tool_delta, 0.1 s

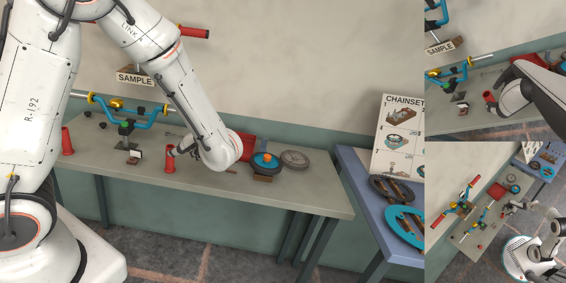R -67 471 718, -67 64 37, 48 0 88, 25, tips 21 34 177, 21 99 178, 9 62 105, -14 57 94, -30 56 85. Base. Camera 1377, 5 52 85, 99 -10 0

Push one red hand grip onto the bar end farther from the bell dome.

R492500519500500500499t500500501i500501500m500500500r500500500l500500501 B500500500
